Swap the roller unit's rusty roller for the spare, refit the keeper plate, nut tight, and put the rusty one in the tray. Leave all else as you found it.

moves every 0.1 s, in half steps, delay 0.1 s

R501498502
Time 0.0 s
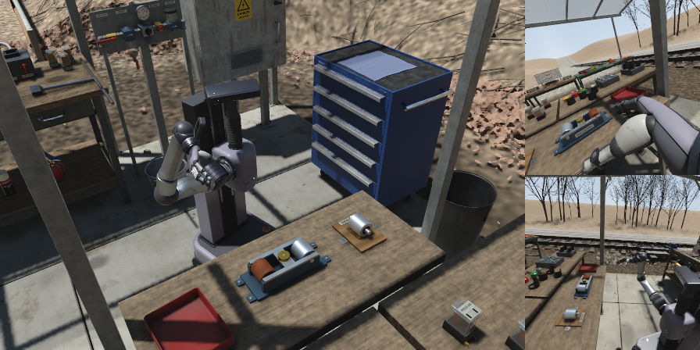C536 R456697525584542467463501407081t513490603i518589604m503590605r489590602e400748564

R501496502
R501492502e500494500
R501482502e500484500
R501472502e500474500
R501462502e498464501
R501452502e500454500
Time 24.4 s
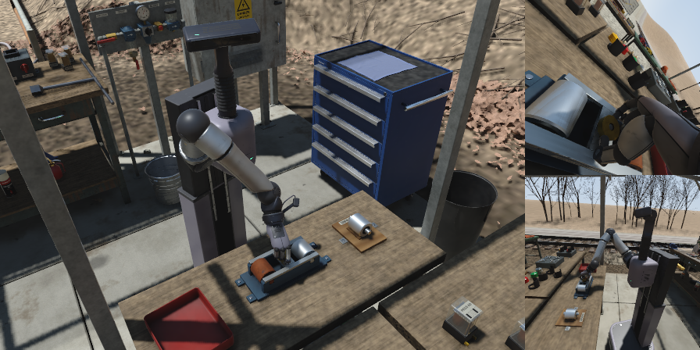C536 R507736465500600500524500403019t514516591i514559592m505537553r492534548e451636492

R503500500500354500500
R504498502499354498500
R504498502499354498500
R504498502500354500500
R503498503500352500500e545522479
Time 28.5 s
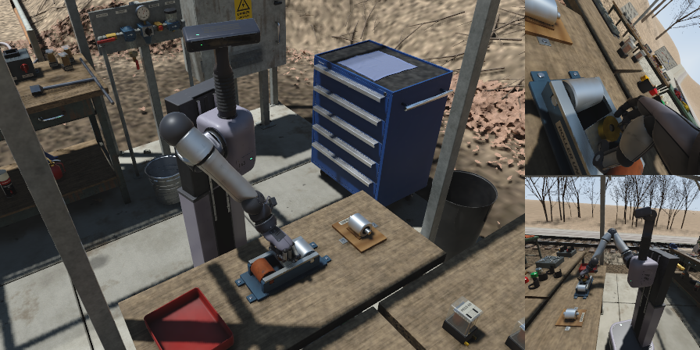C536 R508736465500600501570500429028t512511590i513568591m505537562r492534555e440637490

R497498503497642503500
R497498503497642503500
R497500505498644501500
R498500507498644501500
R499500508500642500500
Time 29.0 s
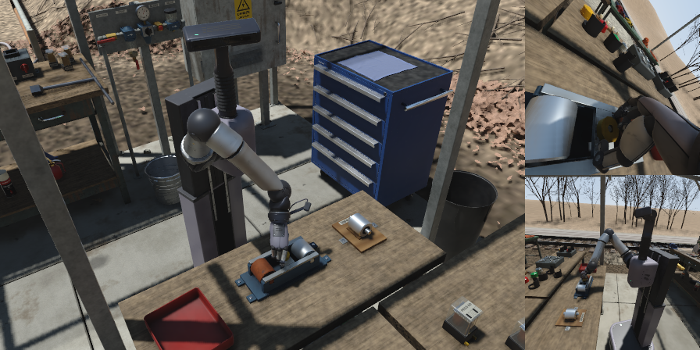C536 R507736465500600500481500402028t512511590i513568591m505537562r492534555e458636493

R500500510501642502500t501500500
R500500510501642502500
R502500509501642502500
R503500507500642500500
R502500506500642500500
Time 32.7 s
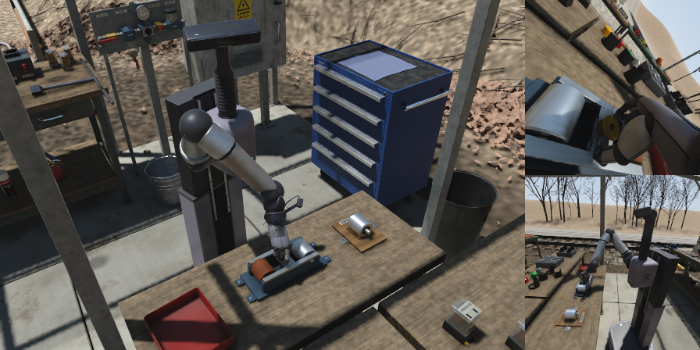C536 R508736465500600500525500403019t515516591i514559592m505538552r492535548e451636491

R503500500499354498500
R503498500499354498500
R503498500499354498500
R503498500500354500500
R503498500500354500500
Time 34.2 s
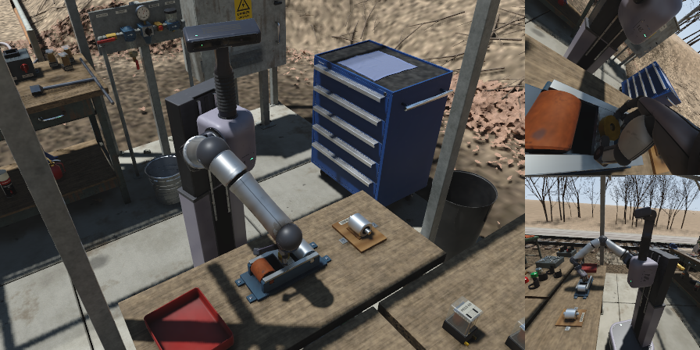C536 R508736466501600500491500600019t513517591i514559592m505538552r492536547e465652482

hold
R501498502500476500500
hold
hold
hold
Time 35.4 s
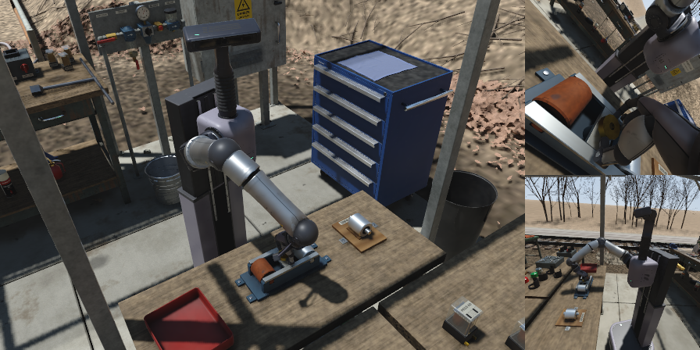C536 R508735466500600500458500591022t513515591i514562592m505538552r492536547e470654483

R500498500500638500500i500504499m500498506r500498505e425462497
R500496500500642500500t501499499m500499506r500498507
R503496500500642500500m500500505
R500498500502642499500m500500504r500500503
R499498498502642499500m500500503r500500502e433448531
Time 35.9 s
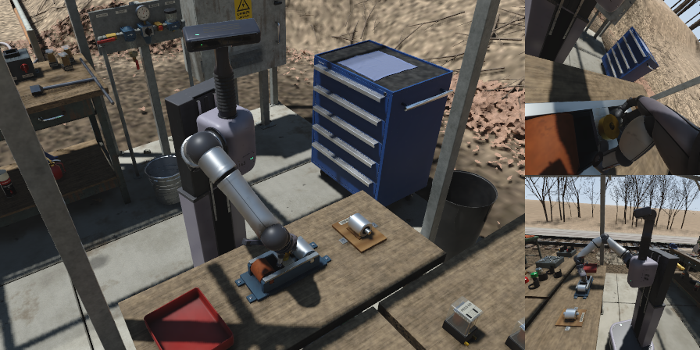C536 R509735466500600499549501587029t512511591i513567591m505536559r492534554e456647483

R499498498500644500500
R499498498500644500500
R497498500500644500500
R494500499500642500500
R493500498498642501500
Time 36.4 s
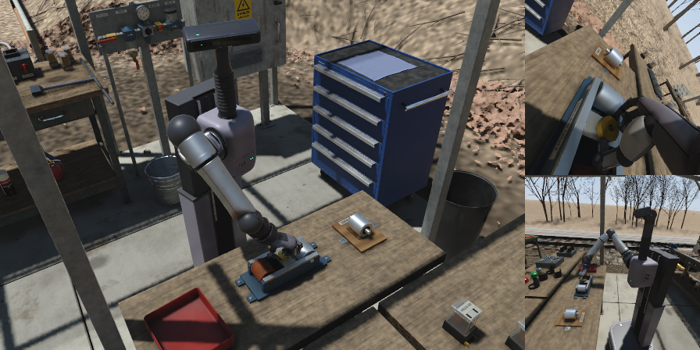C536 R509735465501600500600499508028t513511591i513567591m505536562r492534555e444638489

R494500499498642501500e480502498
R494500499500642503500
R493498501498642501500e546502499
R493498501498642501500
R495498504498642501500
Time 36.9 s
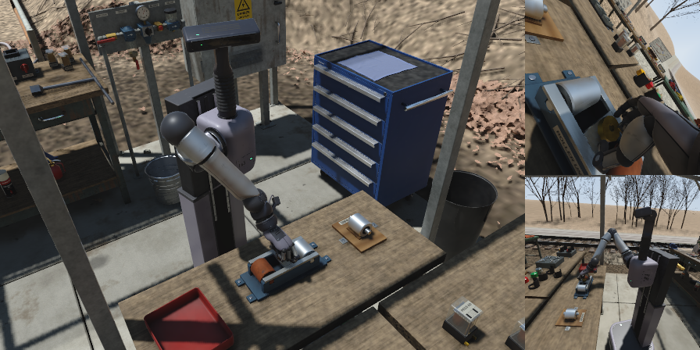C536 R508735465500600501563501423028t513511591i513567591m505536562r492534555e442636490

R497500503498642501500
R498500507498642501500
R498500507500644503500
R499500508500644503500
R500500510501642502500
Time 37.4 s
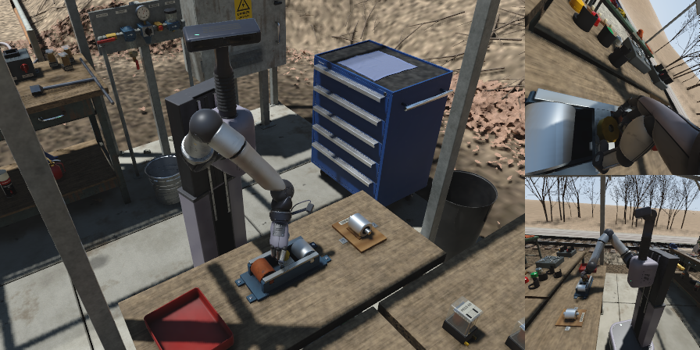C536 R507735465500600500472500404028t513511591i513567591m505536562r492534555e461637493

R502500509500642500500
R502500509500642500500
R502500509500642500500
R502500506501642502500
R502498506501634502500
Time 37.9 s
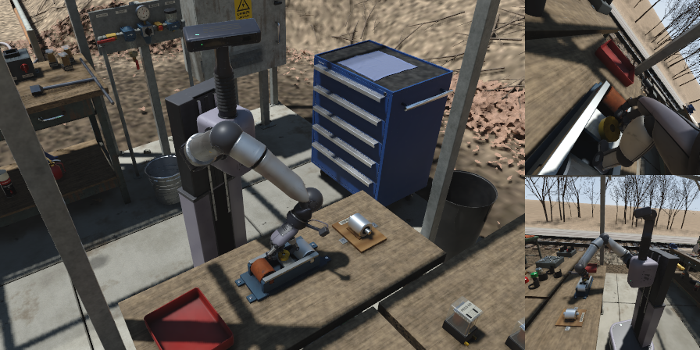C536 R507736466500600500405500469028t513511591i513567591m505536562r492534555e473646491

R503498503501598502500
R503498503500556500500
R500498503500524500500
hold
R500498503
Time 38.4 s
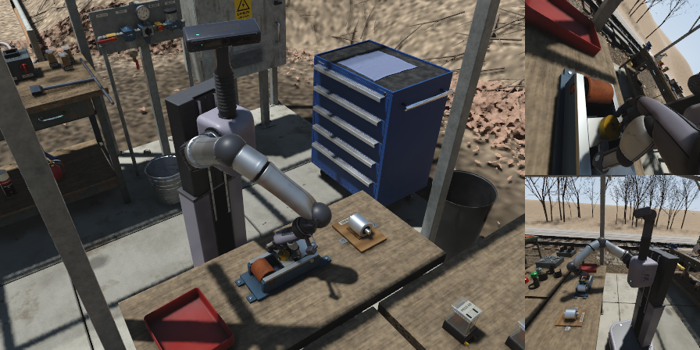C536 R508736466500600500405500530028t513511591i513567591m505536562r492534555e475653487

hold
Rt501503500i500496500
Rt501505500i500495500
Rt501505500
Ri500495500
Rt500501500i500495500
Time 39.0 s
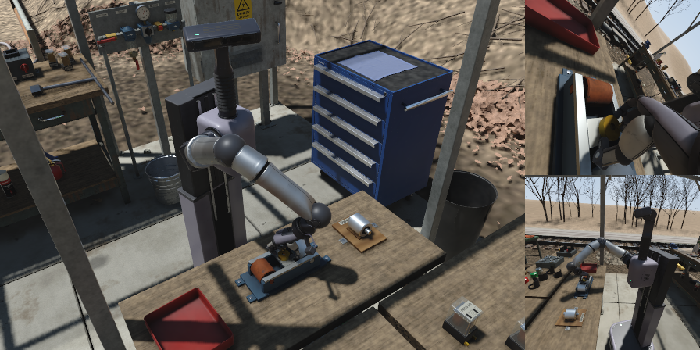C536 R508736466500600501405500531023t513514591i514563591m505536562r492534555e474653487

Rt500497500i501495500
Rt500501499i501498499
Rt500506499i501496498m500500498r500500498
R501498502500492500500t500509498i501493497m500500497
R501498502500456500500r500500497e504484515
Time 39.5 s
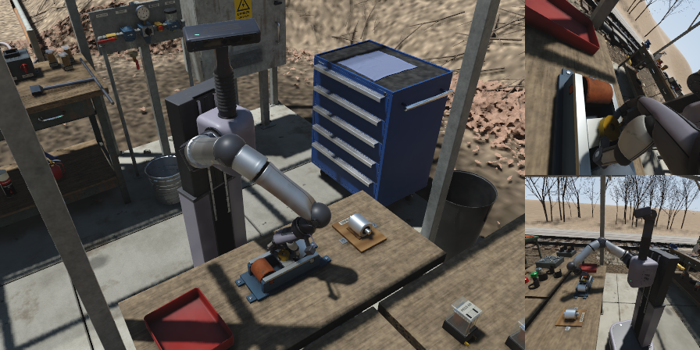C536 R508736466500600500405500531020t513516590i514560591m505536561r492534555e474653487

R498498501500412500500t501509498i501490497m500500497
R498498501500378500500r500500498
R497498500500362500500m500500497r500500498
R497498500500356500500r500500498e467446526
R499498498500354500500
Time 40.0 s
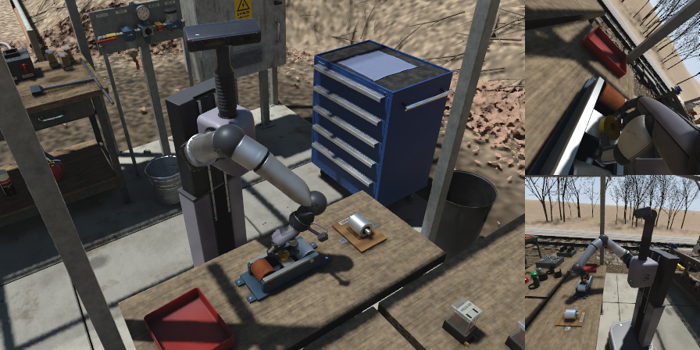C536 R507736466500600500405500468019t514516591i514560591m505536557r492534551e473648490

R499498498500354500500m500500498r500500498
R499498498500354500500
R499498498500354500500
R500498497500352500500m500501498r500501498
R500498497500352500500
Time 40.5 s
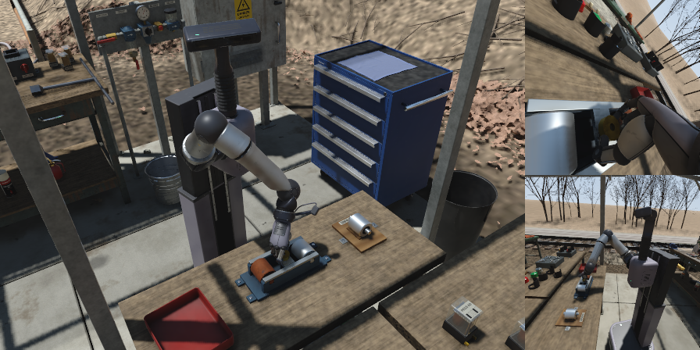C536 R507735465500600500475500403019t515516591i514559591m505536554r492534549e462638493

R502498499500354500500
R502500499500354500500
R502500499500354500500t498509497r499501500
R503500500500354500500
R503498500499354498500
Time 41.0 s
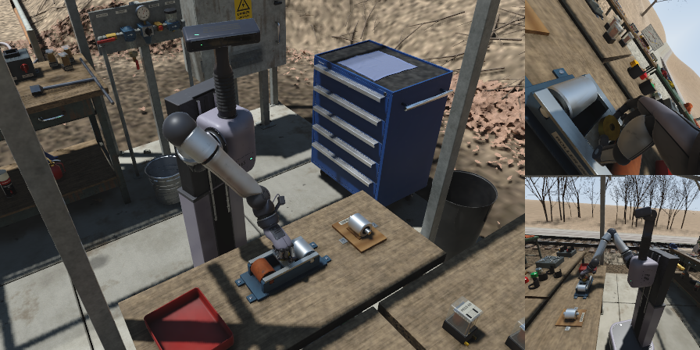C536 R508735465499600500568500426019t515516591i514559591m505537553r491535547e442637490

R503498500499354498500
R503498500499354498500
R503498500500352500500
R503498500501354502500e554536469
R503498500500354503500
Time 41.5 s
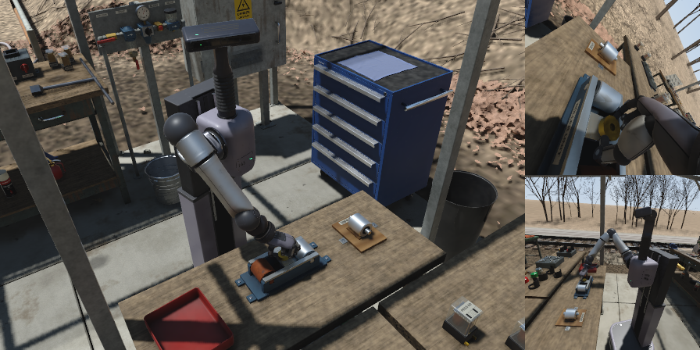C536 R508735466501600499599499517019t514516591i514559592m505537553r491536547e443637489

R501500502500354503500
R501500502500354500500e574556468
R501500502501354502500
R501500502501354502500
R501498502501354502500
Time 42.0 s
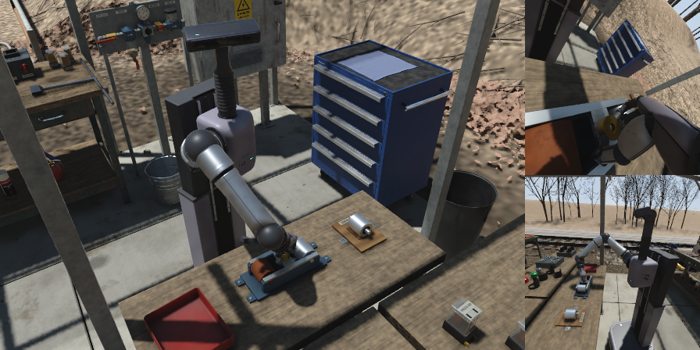C536 R508735466501600500539500592019t514517591i514560592m505537553r491536547e456646483

R500498503500354500500
R500498503500362500500
R500498503500398500500
hold
hold
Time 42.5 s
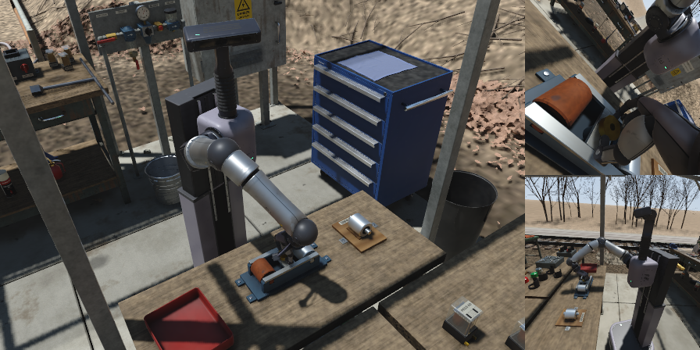C536 R508735466500600500458500591019t514517591i514560592m505537553r491536547e470654484

hold
hold
hold
Rt499506498i502492498
R501498502500502500500t500502499i501497499
R501498502500516500500t500499500i500501500
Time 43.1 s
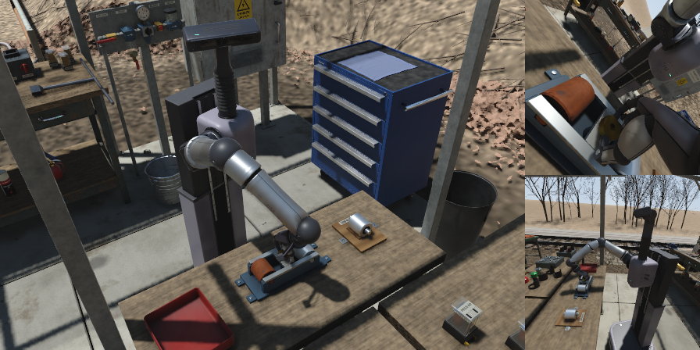C536 R508735466500600501449500586019t514517591i514560592m505537553r491536547e471654484

R501498502500536500500t499498500i499502500e490496498
R501498502500570500500t499496500i499503500
R501498502498602501500t498496500i499504500
R503498500500624500500t498495500i499506499m500499504r500499503
R500498500500636500500t500498500m500499506r501498505
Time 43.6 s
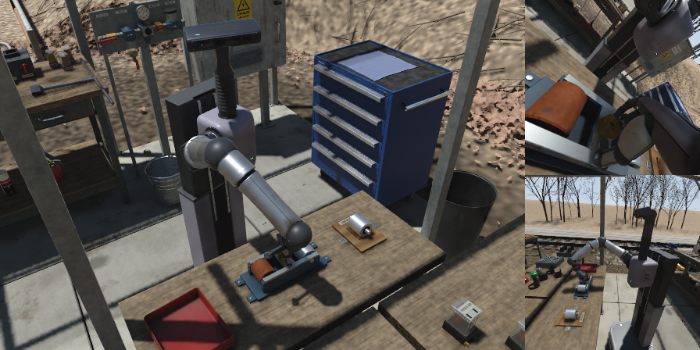C536 R508735466500600500485500599026t513512591i513565592m505537553r491536547e468653483

R500498500500640500500i500502500m500499507r501498505e421454505
R500498500500642500500m500500505r500499505
R501496502500642500500m500500504
R500498500500640500500e433448531
R499498498502640499500
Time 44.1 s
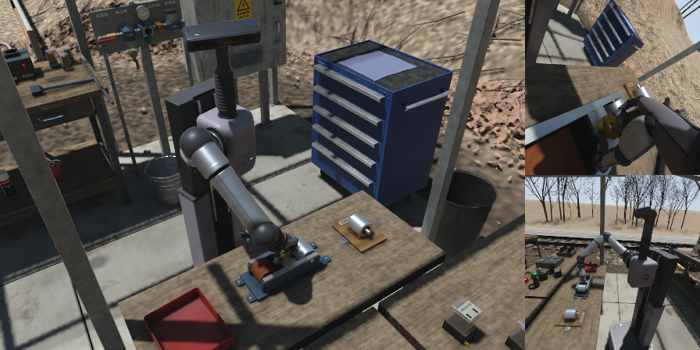C536 R508735466500600499564500577028t513511591i513568592m505536561r491533554e453645484

R499498498500640500500
R497498497500640500500
R496498498498642501500
R494500499498642501500e458490508
R493500501498640501500
